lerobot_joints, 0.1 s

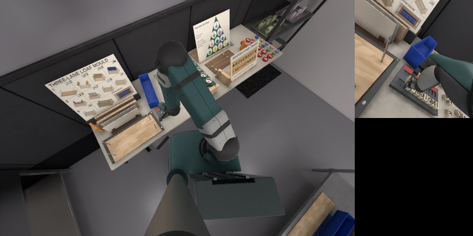R joints -37 52 133 -42 10, 381 265 69, -5 9 -99, 88 48 0, 3, tips 15 35 124, 15 61 125, 7 45 62. Torso joints 827. Base. Head -3 68. Camera -3 171 893, 37 -2 -93, -5 -100 0
{"j1.pos": -36.7, "j2.pos": 51.7, "j3.pos": 132.9, "j4.pos": -42.1, "j5.pos": 9.9, "grip.pos": 3, "thumb_x.pos": 15.0, "thumb_y.pos": 35.1, "thumb_z.pos": 124.1, "index_x.pos": 15.4, "index_y.pos": 61.2, "index_z.pos": 125.1, "middle_x.pos": 6.8, "middle_y.pos": 45.1, "middle_z.pos": 62.3, "t1.pos": 826.6, "forward.pos": 0.0, "left.pos": 0.0, "turn_left.pos": 0.0, "pan.pos": -2.6, "tilt.pos": 68.0}

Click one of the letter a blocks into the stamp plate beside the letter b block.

{"j1.pos": -36.7, "j2.pos": 52.8, "j3.pos": 132.4, "j4.pos": -42.8, "j5.pos": 10.0, "grip.pos": 0, "thumb_x.pos": 18.5, "thumb_y.pos": 64.4, "thumb_z.pos": 110.5, "index_x.pos": 21.4, "index_y.pos": 30.8, "index_z.pos": 110.7, "middle_x.pos": 6.8, "middle_y.pos": 44.6, "middle_z.pos": 63.0, "t1.pos": 826.6, "forward.pos": 0.0, "left.pos": 0.0, "turn_left.pos": 0.0, "pan.pos": -2.7, "tilt.pos": 68.0}
